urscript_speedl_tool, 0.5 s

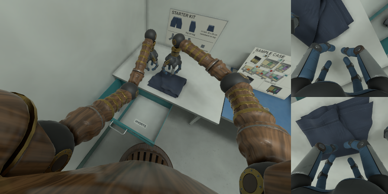R 215 680 667, 0 100 -4, 1 4 100, 58, tips 0 -20 179, 33 0 179, 0 57 179, -33 0 179. L 35 680 729, 0 100 -1, -42 -1 -91, 57, tips 0 20 179, 32 0 179, 0 -56 179, -33 0 179. Base. Head 10 58. Camera 1585, 0 85 52, 100 0 0

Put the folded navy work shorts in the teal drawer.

speedl(in_tool([-0.002, 0.006, 0.004, 0.00, 0.00, 0.00]), a=5) # right
rq_move(180) # right
set_thumb([0.000, 0.000, 0.000]) # right
set_index([0.000, 0.000, 0.000]) # right
set_middle([0.000, 0.000, 0.000]) # right
set_ring([0.000, 0.000, 0.000]) # right
speedl(in_tool([0.003, -0.018, 0.004, -0.08, 0.00, -0.02]), a=5) # left
rq_move(181) # left
set_thumb([0.000, 0.000, 0.000]) # left
set_index([0.000, 0.000, 0.000]) # left
set_middle([0.000, 0.000, 0.000]) # left
set_ring([0.000, 0.000, 0.000]) # left
set_base([0.000, 0.000, 0.000])
set_head([0.00, 0.00])
